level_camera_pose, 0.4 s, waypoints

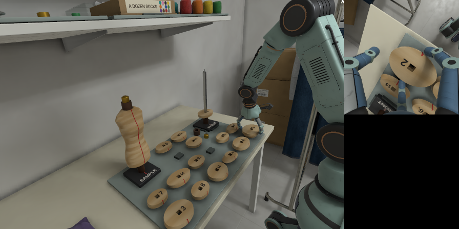R 386 504 862, 25 94 25, -62 35 -70, 102, tips 0 -59 147, 51 30 147, -51 30 147. Base. Camera 569, -4 41 91, 99 10 0
R597626466525594525438535430102t500500500i500500500m500500500 B500500500

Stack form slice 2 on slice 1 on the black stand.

R597619464521596519421528446141t500480500i518509500m482509500
